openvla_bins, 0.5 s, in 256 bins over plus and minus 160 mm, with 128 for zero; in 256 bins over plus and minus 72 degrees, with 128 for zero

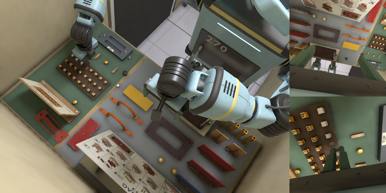R -272 -179 1171, -8 37 93, 64 -69 34, 10. L 53 26 766, -9 36 93, -78 -60 16, 110. Base. Camera 1115, 9 -36 -93

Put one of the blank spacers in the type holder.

207 85 150 134 132 127 1 128 128 128 128 128 128 255 128 128 128
